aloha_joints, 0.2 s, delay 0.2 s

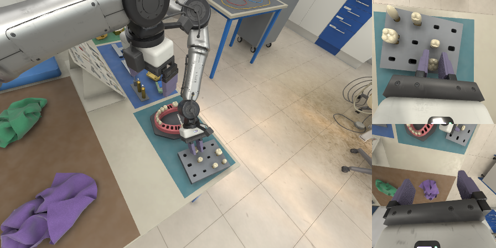R joints 92 12 -78 88 -88 96 -18, 519 39 400, 2 11 -99, 100 8 3, 94. L joints 81 25 -129 77 16 -22 -83, 653 144 54, 64 -28 -71, -40 -92 1, 24. Torso joints 441. Base. Camera 761 -172 676, -29 50 -82, 75 65 13
[1.409, 0.429, -2.257, 1.344, 0.284, -0.387, -1.442, 0.25, 1.613, 0.208, -1.366, 1.540, -1.533, 1.676, -0.310, 1.00, 0.441, 0.000, 0.000, 0.000]

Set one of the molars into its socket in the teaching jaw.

[1.529, 0.517, -2.210, 1.606, 0.422, -0.677, -1.432, 0.00, 1.609, 0.209, -1.368, 1.543, -1.536, 1.673, -0.309, 1.00, 0.444, 0.000, 0.000, 0.000]
